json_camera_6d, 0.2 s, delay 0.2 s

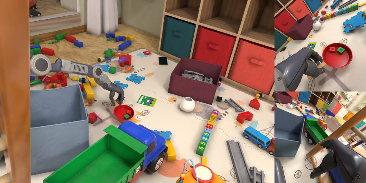R -547 120 770, 5 79 62, 99 3 -12, 96, tips 15 -12 123, 21 106 124, 4 106 125, -13 107 122, -28 104 102. L -116 68 1402, -3 88 48, -93 16 -34, 13, tips 14 -30 125, 22 -61 126, 4 -56 124, -12 -51 118, -28 -75 109. Camera 907, 7 -84 -54
{"right": {"position": [-0.547, 0.120, 0.770], "rotation": [0.116, -0.618, 0.777, 0.992, 0.034, -0.121], "gripper": 0.096, "thumb": [0.015, -0.012, 0.123], "index": [0.021, 0.106, 0.124], "middle": [0.004, 0.106, 0.125], "ring": [-0.013, 0.107, 0.122], "little": [-0.028, 0.104, 0.102]}, "left": {"position": [-0.116, 0.068, 1.402], "rotation": [0.375, 0.456, -0.807, -0.927, 0.160, -0.340], "gripper": 0.013, "thumb": [0.014, -0.030, 0.125], "index": [0.022, -0.061, 0.126], "middle": [0.004, -0.056, 0.124], "ring": [-0.012, -0.051, 0.118], "little": [-0.028, -0.075, 0.109]}}

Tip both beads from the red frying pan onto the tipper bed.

{"right": {"position": [-0.547, 0.120, 0.770], "rotation": [0.115, -0.619, 0.777, 0.992, 0.032, -0.122], "gripper": 0.096, "thumb": [0.015, -0.012, 0.123], "index": [0.021, 0.106, 0.124], "middle": [0.004, 0.106, 0.125], "ring": [-0.013, 0.107, 0.122], "little": [-0.028, 0.104, 0.102]}, "left": {"position": [-0.117, 0.068, 1.400], "rotation": [0.375, 0.452, -0.810, -0.927, 0.161, -0.339], "gripper": 0.000, "thumb": [0.007, -0.061, 0.112], "index": [0.021, -0.053, 0.123], "middle": [0.004, -0.050, 0.120], "ring": [-0.011, -0.041, 0.113], "little": [-0.027, -0.076, 0.109]}}
